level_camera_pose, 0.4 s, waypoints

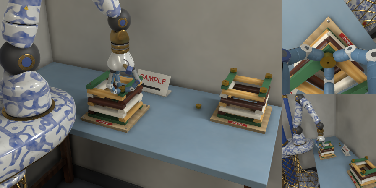R -69 518 1024, 0 100 0, -99 0 17, 19, tips 0 -18 132, 14 8 132, -15 9 132. Base. Camera 1463, 0 46 89, 100 0 0
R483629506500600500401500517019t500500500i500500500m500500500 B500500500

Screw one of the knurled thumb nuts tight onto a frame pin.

R483629506500600500458500591004t500506496i493495495m508493495
